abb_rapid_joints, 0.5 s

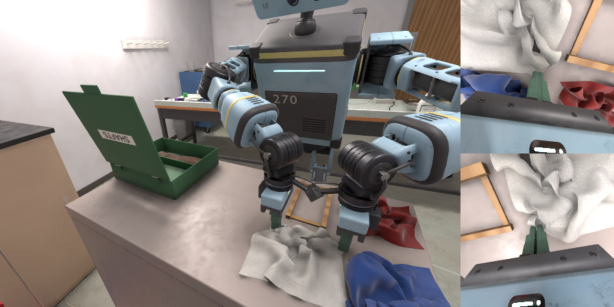R joints 115 -7 -116 61 103 -67 -25, 538 59 14, 1 0 -100, 100 -1 1, 2. L joints 105 39 -96 91 81 -77 -37, 535 215 15, 0 0 -100, -100 1 0, 0. Torso joints 418. Base. Camera 943 169 420, -78 -45 -44, -48 88 -5
T_ROB_R: MoveAbsJ [115.0,-6.8,-116.4,60.5,102.8,-66.9,-24.8], vmax, fine, tool0;
T_ROB_R: g_MoveTo 2.2;
T_ROB_L: MoveAbsJ [104.8,38.7,-96.4,90.5,81.4,-77.0,-37.2], vmax, fine, tool0;
T_ROB_L: g_MoveTo 0.0;
Set_torso [418.1];
Set_base [0.0,0.0,0.0];

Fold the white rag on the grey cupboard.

T_ROB_R: MoveAbsJ [114.6,-6.9,-116.5,60.0,102.9,-66.9,-25.2], vmax, fine, tool0;
T_ROB_R: g_MoveTo 2.5;
T_ROB_L: MoveAbsJ [104.4,40.9,-96.6,94.4,80.6,-77.2,-35.4], vmax, fine, tool0;
Set_base [0.0,-0.1,0.0];
